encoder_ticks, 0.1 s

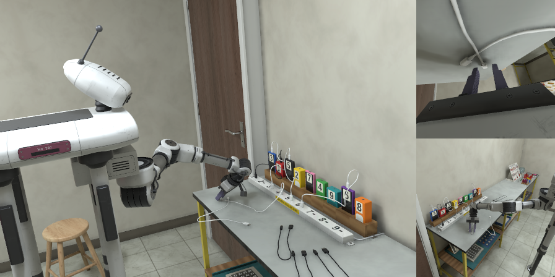R joints -62 98 116 77 -75 -97 42, 689 400 24, -36 56 -75, -84 -55 0, 30. Torso joints 611. Base. Camera 29 -1390 822, 32 91 -26, 93 -35 -10
1340,3159,3367,2927,1194,940,2526,30,611,0,0,2048

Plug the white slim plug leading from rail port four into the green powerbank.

1343,3149,3371,2922,1200,945,2523,0,611,0,0,2048
